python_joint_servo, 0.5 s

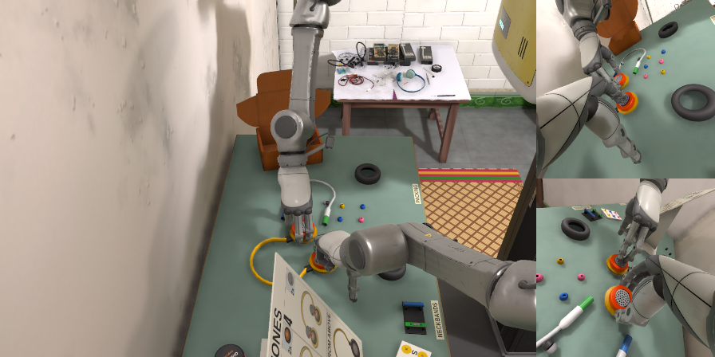R joints 80 17 -127 78 10 7 71, 529 109 31, 0 0 -100, -3 100 0, 45, tips 13 19 134, 27 79 135, 6 79 135, -11 46 61. L joints 27 69 -74 118 39 -23 11, 456 248 40, 3 -3 -100, -50 86 -4, 104, tips 9 10 133, 26 -112 135, 7 -112 136, -11 -44 71. Torso joints 850. Camera 528 898 887, 7 -74 -67, -100 -3 -6
right.servo_j([1.396, 0.291, -2.213, 1.357, 0.177, 0.127, 1.237])
right.gripper.move(0.045)
right.move_thumb(0.013, 0.019, 0.134)
right.move_index(0.027, 0.079, 0.135)
right.move_middle(0.006, 0.079, 0.135)
right.move_ring(-0.011, 0.046, 0.061)
left.servo_j([0.469, 1.199, -1.288, 2.067, 0.686, -0.399, 0.186])
left.gripper.move(0.104)
left.move_thumb(0.009, 0.010, 0.133)
left.move_index(0.026, -0.112, 0.135)
left.move_middle(0.007, -0.112, 0.136)
left.move_ring(-0.011, -0.044, 0.071)
torso.move(0.850)

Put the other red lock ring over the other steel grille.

right.servo_j([1.245, 0.352, -2.006, 1.617, 0.224, -0.650, 1.613])
right.gripper.move(0.027)
right.move_thumb(0.015, 0.052, 0.125)
right.move_index(0.024, 0.063, 0.132)
right.move_middle(0.006, 0.067, 0.132)
right.move_ring(-0.011, 0.046, 0.060)
left.servo_j([0.489, 1.186, -1.309, 2.058, 0.704, -0.435, 0.186])
left.move_index(0.025, -0.112, 0.135)
left.move_middle(0.006, -0.115, 0.137)
torso.move(0.848)
